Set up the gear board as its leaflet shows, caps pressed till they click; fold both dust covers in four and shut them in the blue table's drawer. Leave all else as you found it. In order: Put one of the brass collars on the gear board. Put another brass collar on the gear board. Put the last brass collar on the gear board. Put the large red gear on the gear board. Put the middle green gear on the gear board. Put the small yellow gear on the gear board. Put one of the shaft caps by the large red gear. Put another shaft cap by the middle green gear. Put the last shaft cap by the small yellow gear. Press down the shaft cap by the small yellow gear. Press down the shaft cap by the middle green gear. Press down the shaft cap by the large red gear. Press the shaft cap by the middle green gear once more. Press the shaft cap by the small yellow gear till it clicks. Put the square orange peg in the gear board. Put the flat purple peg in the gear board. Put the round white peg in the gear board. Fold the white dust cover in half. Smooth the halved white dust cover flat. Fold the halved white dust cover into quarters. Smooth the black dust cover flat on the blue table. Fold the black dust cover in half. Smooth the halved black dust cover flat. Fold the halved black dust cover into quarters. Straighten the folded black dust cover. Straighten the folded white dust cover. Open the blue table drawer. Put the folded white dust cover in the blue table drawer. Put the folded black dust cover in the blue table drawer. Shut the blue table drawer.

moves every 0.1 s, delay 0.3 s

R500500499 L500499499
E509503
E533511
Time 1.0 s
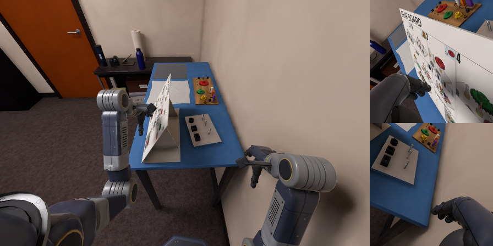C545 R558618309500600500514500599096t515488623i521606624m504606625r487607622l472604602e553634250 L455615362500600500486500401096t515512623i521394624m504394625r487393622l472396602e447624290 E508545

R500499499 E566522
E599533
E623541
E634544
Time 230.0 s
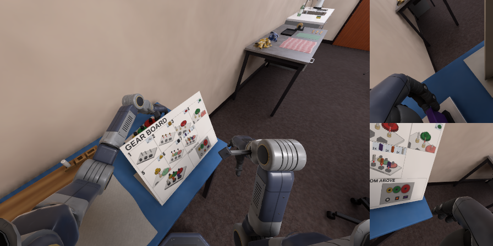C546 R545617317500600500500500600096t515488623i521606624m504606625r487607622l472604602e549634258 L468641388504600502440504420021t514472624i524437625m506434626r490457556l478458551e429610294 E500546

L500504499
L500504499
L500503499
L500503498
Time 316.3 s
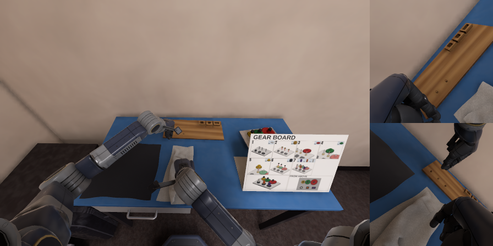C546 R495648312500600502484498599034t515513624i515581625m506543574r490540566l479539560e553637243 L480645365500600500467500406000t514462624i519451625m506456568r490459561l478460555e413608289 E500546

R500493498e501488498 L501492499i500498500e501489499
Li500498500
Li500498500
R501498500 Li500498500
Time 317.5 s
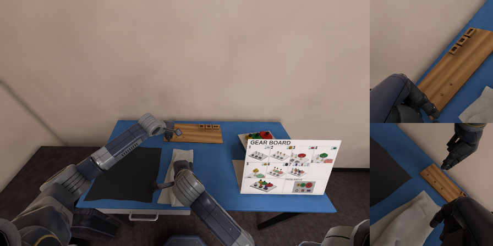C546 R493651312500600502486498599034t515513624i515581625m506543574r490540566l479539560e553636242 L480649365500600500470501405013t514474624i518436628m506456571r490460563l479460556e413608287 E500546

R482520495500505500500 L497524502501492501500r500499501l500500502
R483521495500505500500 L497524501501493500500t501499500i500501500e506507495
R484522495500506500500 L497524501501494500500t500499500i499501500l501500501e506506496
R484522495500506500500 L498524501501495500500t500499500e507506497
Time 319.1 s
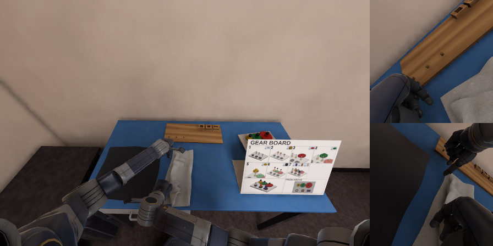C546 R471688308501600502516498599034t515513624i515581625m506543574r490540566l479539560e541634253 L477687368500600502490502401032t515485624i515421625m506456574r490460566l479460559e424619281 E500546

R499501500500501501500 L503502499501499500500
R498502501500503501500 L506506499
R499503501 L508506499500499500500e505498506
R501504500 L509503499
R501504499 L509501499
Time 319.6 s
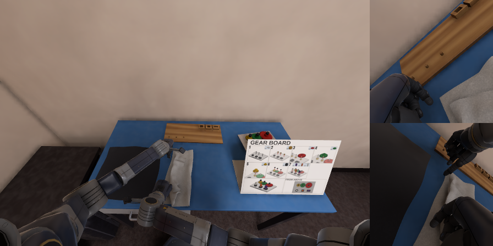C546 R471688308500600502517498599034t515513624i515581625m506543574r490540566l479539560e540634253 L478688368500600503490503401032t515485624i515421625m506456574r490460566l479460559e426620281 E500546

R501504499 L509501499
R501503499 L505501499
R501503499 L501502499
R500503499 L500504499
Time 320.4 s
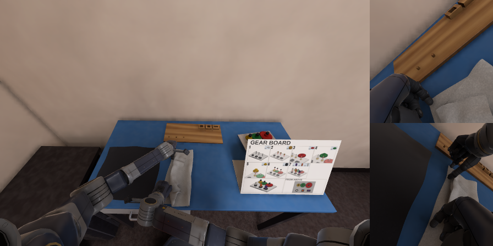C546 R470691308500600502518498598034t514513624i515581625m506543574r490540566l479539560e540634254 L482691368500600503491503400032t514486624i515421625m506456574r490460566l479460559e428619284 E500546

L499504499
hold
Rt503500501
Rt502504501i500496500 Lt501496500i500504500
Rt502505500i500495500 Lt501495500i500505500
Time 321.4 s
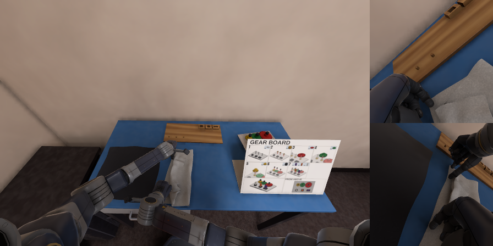C546 R470691309500600501518499598029t514516624i515576625m506543574r490540566l479539560e539634255 L482691368500600502491502400028t514484624i515426625m506456574r490460566l479460559e428619285 E500546

Rt501504500i500495500 Lt501494500i500505500
Rt501504501i500494500 Li500505500
Rt501500501i500493500 Lt501499500i500506500
Rt501499500i501492499 Li500506500
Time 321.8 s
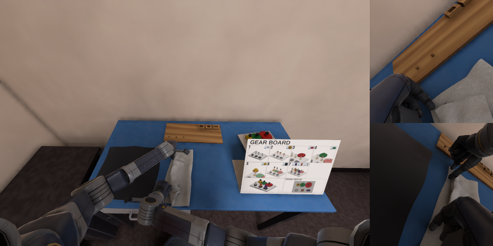C546 R470691309499600502518498598026t514517624i515573626m506543574r490540566l479539560e539634254 L482691368500600502491502400025t514484625i515432626m506456574r490460566l479460559e429619285 E500546

Ri501492500 Li500506500
Ri501492500 Lt501498500i501506500
Rt501505500i501494499 Li501506500
Rt501514498i502486496m500500498r500501498l500500498 Li501507500
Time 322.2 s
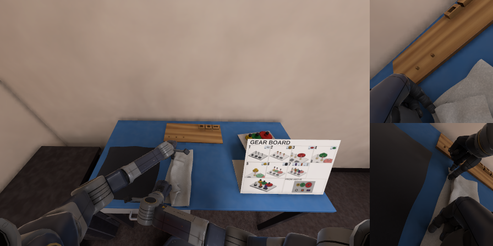C546 R470691309499600502518498598024t514517624i515570626m506543574r490540566l479539560e539634254 L482691368500600502491502400023t514485625i515438626m506456574r490460566l479460559e428619285 E500546

Rt502521496i503479493m500500497r500500497 Li501507500
Rt502520496i503480493m500500497r500500497l501500497 Li501508498
Rt501514497i502489496m500500497r500500497 Lt501496500i501503499
Rt500509498i501493498m500500497r500500497l501501497 Lt501489499i501507498m500500499r500500499l500500499
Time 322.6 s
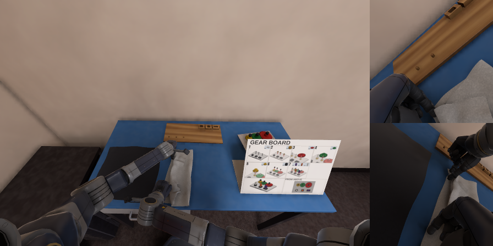C546 R470691309500600502518498598011t515525623i516559624m506543573r490540565l479539559e539634254 L482691368500600502491502400020t514486625i516445626m506456574r490460566l479460559e428619285 E500546

Rt500509497i501492497m500500497r500500497 Lt502481497i502513495m500500497r500500497l500500497
Rt500511497i501490497m500500497r500500497l500500498 Lt502476495i503518491
Rm500500497r500500497l500500498 Lt502479495i503516492m500500497r500500497l501500497
Rt501512496i502488495m500500497l500500498 Lm500500497r500500497
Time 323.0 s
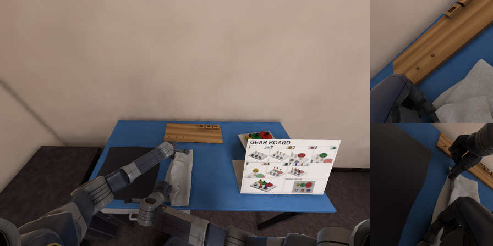C546 R470691309500600502518498598000t516535622i518550622m507543569r490540561l479540555e539634254 L482691368500600502491502400011t514481624i518453624m506456573r490460565l479460559e429619285 E500546

Rt502513496i503486495m500500497r500501498l500501498 Lt502482496m500500497r500500497l501499498
Rm500501498 Lt502481495m500500497r500500497l500500498
Rt502513496i502485494r499501499l500501499 Lt502480495m500500497l500500498
Rt502511497i499488495m500501499r499501499 Lt502480495m500500497r500499497l500500498
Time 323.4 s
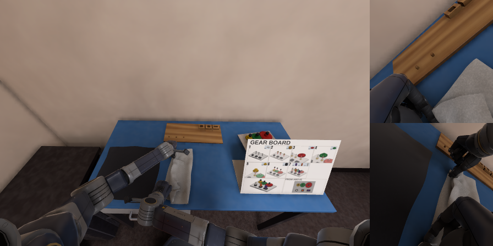C546 R470691309500600502518498598000t515536622i517551623m507544565r491540558l479540553e539634254 L482691368500600502491502400001t515474623i519460622m506456569r490460561l479460555e429619284 E500546

Rl500501499 Lm500500497l500499498
Rt505512496i503486494r500502499
Rt505514495i503485493 Lm500499498r500499499l500499499
Ll500499499
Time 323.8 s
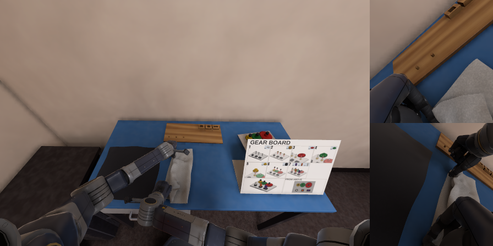C546 R470692309500600502518498598000t512540622i517547623m507545563r490541556l478541551e539634254 L482691368500600502491502400000t515472624i518459622m506456565r490460558l479460553e429619284 E500546

Lr499499499
Lr499499499
Ri503485493 Lr500498499
R502501499 L499502499
R502500499 L500500499
R502498499t506514495 L500499499t502481494
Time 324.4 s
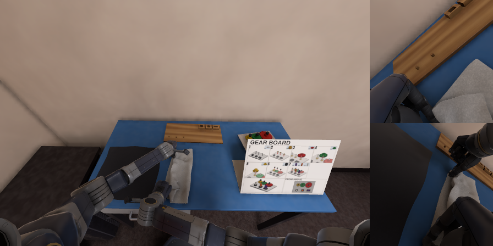C546 R470691309500600502518498598000t511540622i518546624m507545563r490543556l478542551e539634254 L482691368500600502491502400000t515472624i518458622m506455563r490457556l478458551e429619284 E500546

R502497499i503485493 L500498499
R502497499 L500497499
R502497499t507517495i503484492 L501496499
R502495500i503484492 L501495499
R502493500t507518494 L501493499
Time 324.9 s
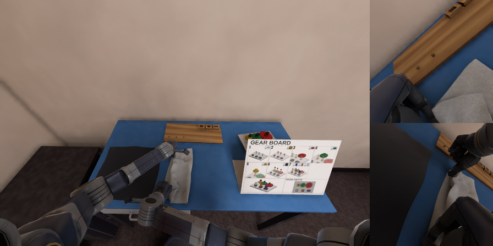C546 R471691308500600502518498598000t510540622i518545624m507545563r490543556l478542551e540634253 L482691368500600502491502400000t514471624i518458622m506455563r490457556l478458551e428619283 E500546

Rt507518494i503483492
R501498499 L501498499
hold
Rt508517494
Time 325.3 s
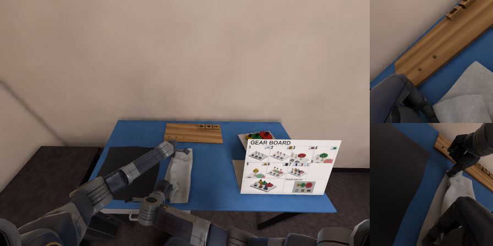C546 R471689308500600502518498598000t510541623i518545624m507545563r490543556l478542551e541634253 L482688368500600503491503400000t514471624i518458622m506455563r490457556l478458551e428619283 E500546

Rt508508498i500498499
Rt507501500i500505502m500501498r500501498l500501499
Rt506497502i499508503m500500501r500500501l500500501
Ri500507502m500499505r500498504l501498504
Rt506498501m500498507r500498506l501498505
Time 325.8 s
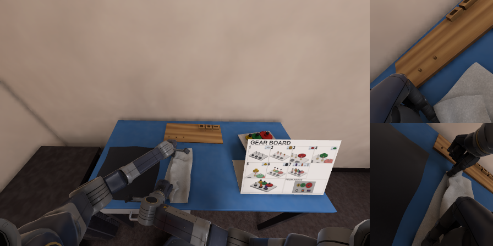C546 R471688308500600502518498598000t508544622i518541622m507545563r490543556l478542551e541634253 L482688368500600502491502400000t514471624i518458622m506455563r490457556l478458551e428619283 E500546

Rt506499500i501504501
R501498500 L501497499
R501497501t505498501i501504502 L501495499
R501495503m500501499 L500493499
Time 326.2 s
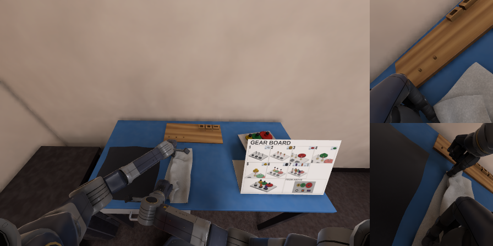C546 R471688308500600502518498598000t508544622i519544622m507543568r490541560l479540555e541634253 L482689368500600502491502400000t514471624i518458622m506455563r490457556l478458551e428619283 E500546

R500493504t504498501r500500499 L500491499
R500493505 L500490499
R501494505 L500491499
R501495504 L501492499
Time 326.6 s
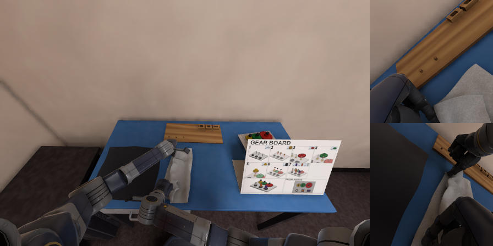C546 R471687310500600502518498598000t509544622i520544623m507544568r490541561l479540555e540634253 L482686368500600502491502400000t514471624i518458622m506455563r490457556l478458551e427619283 E500546

R501496502t503497501 L501494499
R501497501i501505502 L501496499
hold
hold
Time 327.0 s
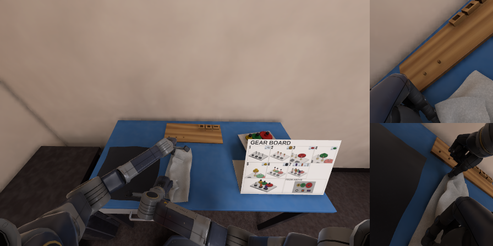C546 R471685312500600502518498598000t509544622i520544623m507544568r490541560l479540555e540634254 L482683368500600502491502400000t514471624i518458622m506455563r490457556l478458551e426619283 E500546

Rt503497500
hold
Rt502498500i501501500
Rt502494502i500507502m500499505r500499501
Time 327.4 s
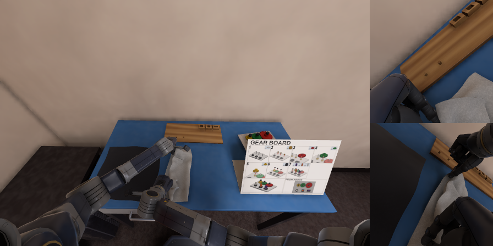C546 R471684312500600502518498598000t509543622i521546624m507544568r490541560l479540555e540634254 L482682368500600502491502400000t514471624i518458622m506455563r490457556l478458551e426619283 E500546

Rt499476505i500526505m499503527r500496513l502496505
Rt501463504i502542503m498524548r498508544l502497527
Rt502459499i502548496m497551548r496547558l498520549
Rt503472497i501532495m499557527r496564542l491558542
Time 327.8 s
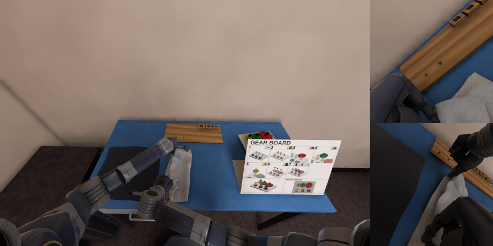C546 R471684312500600502518498598003t511532624i521559627m507542578r490539564l479539557e540634254 L482682368500600502491502400000t514471624i518458622m506455563r490457556l478458551e426619283 E500546

Rt502482496r499549514l492560518
Rt501492498i499504499m500516499r501525499l496540496
Rr501511499l500515494
Rt501499500l500507496
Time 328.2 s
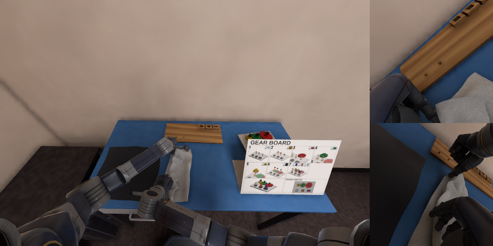C546 R472684312500600502518498598093t513493624i523605624m504597626r486590623l474577610e540634254 L482682368500600502491502400000t514471624i518458622m506455563r490457556l478458551e426619283 E500546

Rl500504498
Rt501501500i499499500r500495501l500501500
Ri500499500m501500500r500473498l501486506
Ri502500500m502500500r501442478l505455503
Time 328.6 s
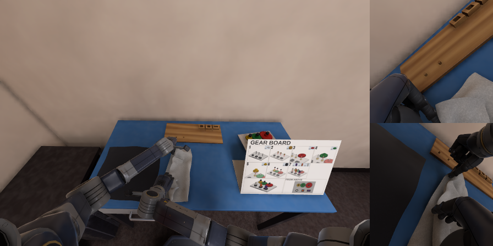C546 R472684312500600502518498598096t514487623i522607624m504606625r487607622l472603603e540634254 L482682368500600502491502400000t514471624i518458622m506455563r490457556l478458551e426619283 E500546

Rr502444453l507439478
Rr503468450l505455454
Rm501500500r501492473
hold
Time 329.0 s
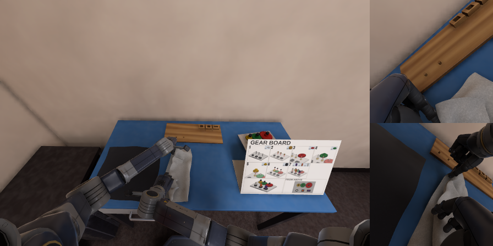C546 R471684312500600502518498598096t515488623i523606624m505606625r487557609l475569608e540634254 L482682368500600502491502400000t514471624i518458622m506455563r490457556l478458551e426619283 E500546

Rr500500498l500502494
hold
Rt500511501i500489501m500492500r500501496l500501497
R500500499i500485501m500487500
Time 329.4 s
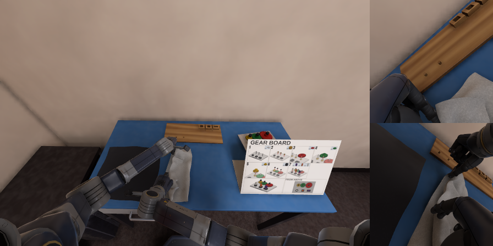C546 R471684312500600502518498598096t515488623i524606624m506606625r490539570l479538563e540634254 L482682368500600502491502400000t514471624i518458622m506455563r490457556l478458551e426619283 E500546

R500501500t500509501m500488500
R500502501t500506501m500495500
R501503503t500505500i500498500
R501503504t500509500i500496500m500498500r500500498l501500499
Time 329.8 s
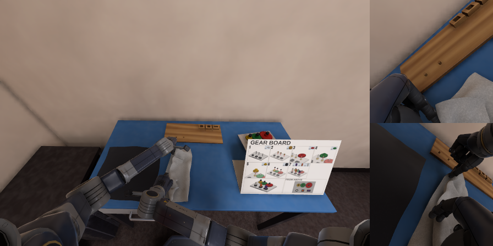C546 R471685312500600502518498598079t515499624i524592625m506594625r490540566l478539560e540634254 L482682368500600502491502400000t514471624i518458622m506455563r490457556l478458551e426619283 E500546

R500503504t500501500i500500501r501500500l501500500
R500504504i500501500
R500504504r500500501
R500503504501500500500
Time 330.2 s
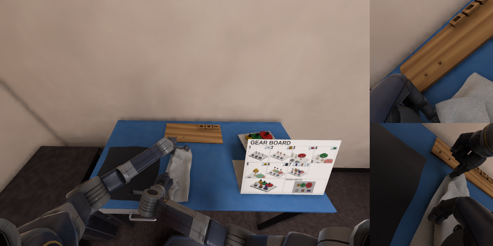C546 R471686314500600502518498598069t515506624i524589625m506591625r490540565l479539559e539634255 L482682368500600502491502400000t514471624i518458622m506455563r490457556l478458551e426619283 E500546

R500502503
R500501501
hold
R501500499
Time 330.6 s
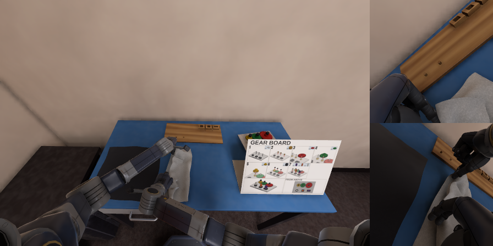C546 R471688316500600502518498598072t515504624i524590625m506591625r490540566l479539560e538633256 L482682368500600502491502400000t514471624i518458622m506455563r490457556l478458551e426619283 E500546

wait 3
R501503499
R501506499
R501506499
R500505499
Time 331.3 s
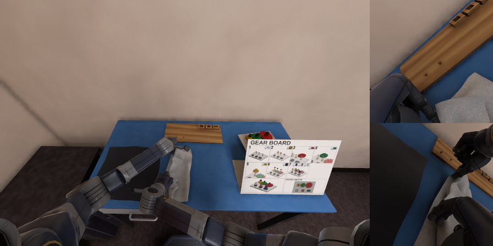C546 R471688316500600503518497598072t515503624i524590625m506591625r490540566l479539560e538633256 L482682368500600502491502400000t514471623i518458622m506455563r490457556l478458551e426619283 E500546

R500505499
R501504499
R501504499
hold
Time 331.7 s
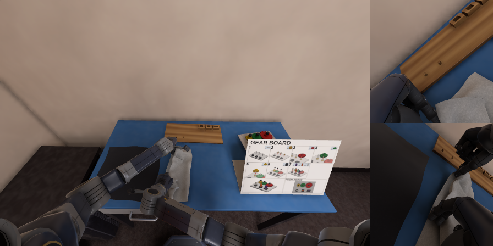C546 R471691316500600503518497598072t515503624i524590625m506591625r490540566l479539560e538633256 L482682368500600502491502400000t514471623i518458622m506455563r490457556l478458551e426619283 E500546

R501504498500500499500
hold
Rt501505500i500495500m500496500
Rt501513500i500487500m500488500
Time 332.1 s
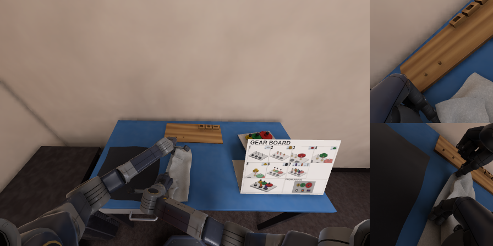C546 R471691317500600502518498598073t514503624i524590625m506591625r490540566l479539560e538633256 L482682368500600502491502400000t514471623i518458622m506455563r490457556l478458551e426619284 E500546

Ri500487500m500488500
Rt501513500i500488500m500488500
Rt501511500i500495500m500488500
Rt501511500i500495500m500493500
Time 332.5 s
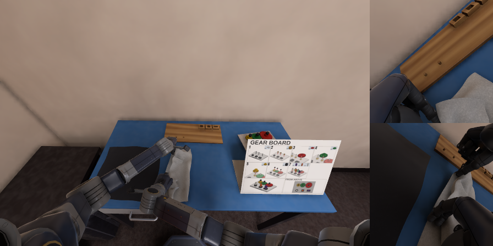C546 R471691317500600502518498598060t514508624i524582625m506585625r490540566l479539560e538633257 L482682368500600502491502400000t514471624i518458622m506455563r490457556l478458551e426619284 E500546

Ri500495500m500495500
Rt501503500m500495500
Rt501503500
Rt500504500
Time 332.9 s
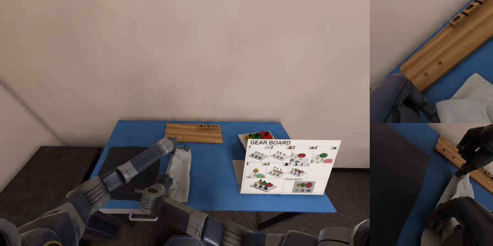C546 R471691317500600502518498598040t514518624i524573625m506575625r490540566l479539560e538633257 L482682368500600502491502400000t514471624i518458622m506455563r490457556l478458551e426619284 E500546

Rt501502500m500498499
Rt501509498i499496499m500494498r500500498l500500498
Rt502516497i499492499m500492498r500500497
Rt502517496i499492498m500493498r500500497l501500497
Rt501511498i500493499m500495499r500500497
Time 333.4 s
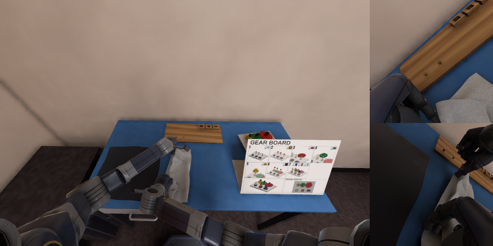C546 R471691317500600502518498598035t515520624i524570625m506571625r490540566l479539560e538633257 L482682368500600502491502400000t514471624i518458622m506455563r490457556l478458551e426619284 E500546

Rt500502500r500500497l501500498
Rt499496502i500498500m500499501r500500497l500500498
Rt499495502r500500497l500500498
Rt499495501i500498500l500500498
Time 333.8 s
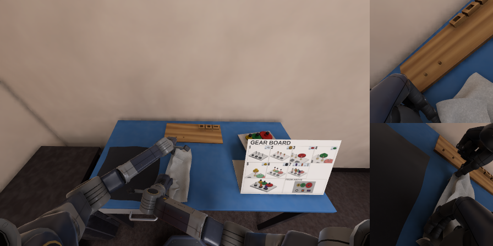C546 R471691317500600503518497598011t517537621i523563624m506563623r490540562l479539556e538633256 L482682368500600502491502400000t514471624i518458622m506455563r490457556l478458551e426619283 E500546

Rt499496502i500498501r500501499l500501499
Rt500499501i500497500r499502501l500501500
Rt500506499i499494499m500497499r499501500 L500499496
Rt501512496i499491497m499493498r500501499l500501499 L500499493
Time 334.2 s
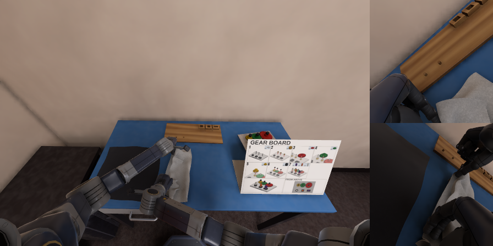C546 R471691317500600503518497598015t515532623i523563625m506562624r490540559l479540554e538633256 L482682368500600502491502400000t514471624i518458622m506455563r490457556l478458551e426619283 E500546

Rr500501498l500501498 L500500491
Rt501507498i499494499m500496499r500501498 L501500491
Rr500501498l500500498 L501499491
R502502498t501506498i500496499m500497499r500501498 L500499493
Rt501507498i500495499m500496499 L500500495
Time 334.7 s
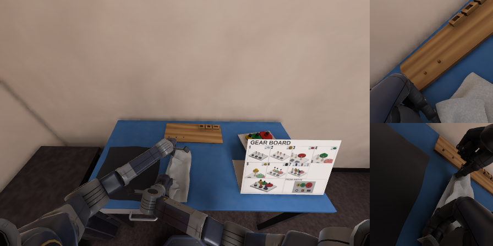C546 R471692317501600503518497598001t516540621i523557623m506557623r490542558l478541552e538633256 L482682365500600503491503400000t514471624i518458622m506455563r490457556l478458551e425620281 E500546

Rl500501500
R501502498i499494499m500495499
R501502498t500508497
R501501498t500509497i499494498m499495498
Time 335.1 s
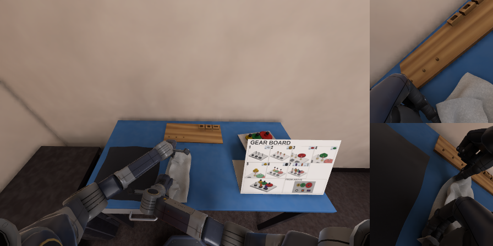C546 R471691317501600503518497598001t516540621i523556624m506556623r490543556l478541551e538633256 L482682363500600502491502400000t514471623i518458622m506455563r490457556l478458551e425621279 E500546

Ri499494498m499495498
R501501498t501510497i499493498
R501500498
Rm500494498
R501500499
Rt501511496i498493497
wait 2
R501498499500498500500i499492497 L501499499500501500500
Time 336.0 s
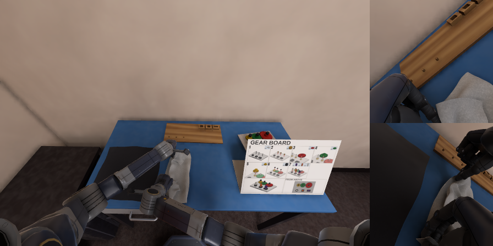C546 R471691316501600502518498598000t516539622i523555625m506555624r490543556l478542551e538633256 L482682363500600502491502400000t514471623i518458622m506455563r490457556l478458551e425621279 E500546

R502496499499495500500 L501498499500503500500
R504492500499492501500m500494497 L501497500499506500500
R505489501499489501500 L502496499498509500500
R507488501499487500500 L503495499499511500500e492491508
R508488501500486500500 L504494499499511500500
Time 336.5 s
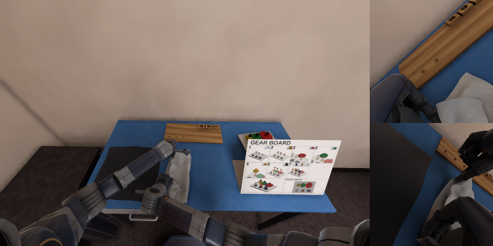C546 R472689316500600501511499599000t516539622i524555625m506555624r490543556l478542551e540634255 L483682363500600502486502401000t514471623i518458622m506455563r490457556l478458551e424620279 E500546

R510488502500486500500 L504494499499511500500
R512488502500486500500 L505493500500512500500
R514488502500486500500 L507493499500512500500
R515488501500486500500 L508492499500512500500
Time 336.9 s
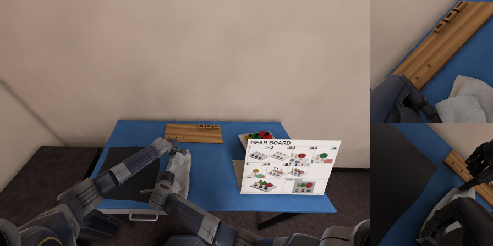C546 R475684317500600500491500600000t517539622i524555625m507554624r490543556l478542551e546635251 L484680363500600500470500405000t514471623i518458622m506455563r490457556l478458551e421617282 E500546

R514487501500487500500 L508491499500512500500
R514485501500488500500 L509489500500512500500
R512483501500490500500 L509487499500510499500
R511483501500492500500 L508485499500509499500
